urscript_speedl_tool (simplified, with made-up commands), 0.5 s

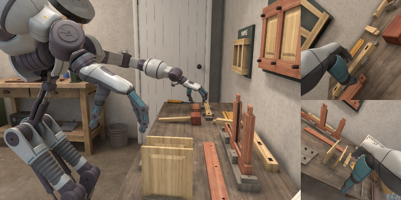R -94 195 582, 0 100 0, 98 0 -18, 119, tips 21 -14 152, 30 130 154, 6 130 155. L 338 369 1578, 31 94 16, -86 20 46, 67, tips 22 -15 153, 33 -101 155, 9 -102 154. Base. Camera 466, -1 22 98, 100 2 0

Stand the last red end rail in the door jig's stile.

right: speedl(in_tool([0.000, 0.000, 0.000, 0.00, 0.00, 0.00]), a=5)
right: rq_move(0)
right: set_thumb([0.000, 0.000, 0.000])
right: set_index([0.000, 0.000, 0.000])
right: set_middle([0.000, 0.000, 0.000])
left: speedl(in_tool([-0.202, 0.096, 0.079, -0.33, 0.34, -0.35]), a=5)
left: rq_move(112)
left: set_thumb([0.000, 0.000, 0.000])
left: set_index([0.000, 0.000, 0.000])
left: set_middle([0.000, 0.000, 0.000])
set_base([0.000, 0.000, 0.000])
